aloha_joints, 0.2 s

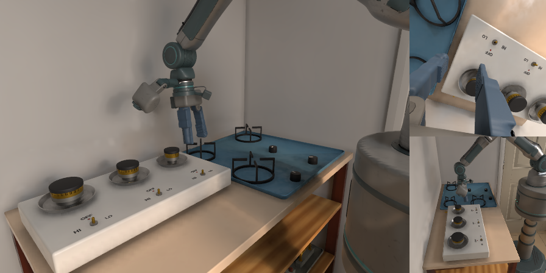R joints -21 48 88 3 52 -4, 577 221 149, -14 -1 -99, -38 92 5, 58. Torso joints 317. Base. Camera -102 596 387, 81 -51 -28, -54 -84 -3
[-0.367, 0.834, 1.529, 0.054, 0.905, -0.064, 0.64, 0.317, 0.000, 0.000, 0.000]

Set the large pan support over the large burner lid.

[-0.359, 0.820, 1.563, 0.057, 0.877, -0.040, 0.64, 0.317, 0.000, 0.000, 0.000]
